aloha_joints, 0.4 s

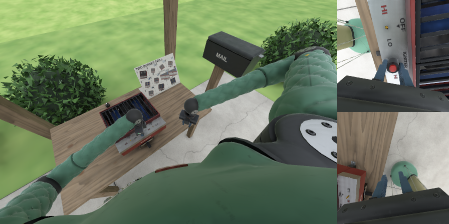R joints 78 66 -120 138 53 -68 127, 419 -279 206, 0 0 -100, -71 -70 -1, 32. L joints 29 31 -64 122 40 -104 156, 496 26 160, 0 0 -100, 99 -12 0, 31. Torso joints 945. Base. Head -21 56. Camera 127 -30 892, 52 -20 -83, -36 -93 0
[0.502, 0.535, -1.115, 2.128, 0.695, -1.807, 2.715, 0.28, 1.361, 1.146, -2.100, 2.415, 0.926, -1.187, 2.220, 0.29, 0.945, 0.000, 0.000, 0.000, -0.372, 0.969]

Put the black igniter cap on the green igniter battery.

[0.671, 0.591, -1.307, 2.126, 0.800, -1.686, 1.953, 0.00, 1.362, 1.148, -2.100, 2.416, 0.927, -1.187, 2.218, 0.29, 0.945, 0.000, 0.000, 0.000, -0.371, 0.968]
